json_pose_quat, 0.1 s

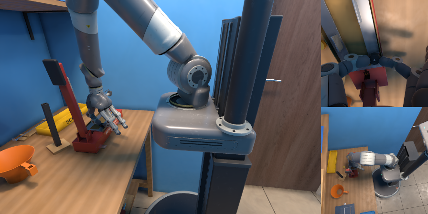R 461 -111 78, 0 0 -100, -96 28 0, 17, tips 0 -21 157, 30 115 165, 0 19 159, -30 116 164. Base. Camera 85 561 511, 11 -90 -43, -99 -12 -1
{"arm": {"position": [0.461, -0.111, 0.078], "rotation": [0.001, -0.602, 0.799, -0.002], "gripper": 0.017, "thumb": [0.000, -0.021, 0.157], "index": [0.030, 0.115, 0.165], "middle": [0.000, 0.019, 0.159], "ring": [-0.030, 0.116, 0.164]}, "base": [0.000, 0.000, 0.000]}

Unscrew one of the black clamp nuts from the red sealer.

{"arm": {"position": [0.461, -0.112, 0.078], "rotation": [0.001, -0.740, 0.673, -0.002], "gripper": 0.002, "thumb": [0.000, -0.010, 0.151], "index": [0.030, 0.107, 0.170], "middle": [0.000, 0.000, 0.149], "ring": [-0.030, 0.107, 0.170]}}
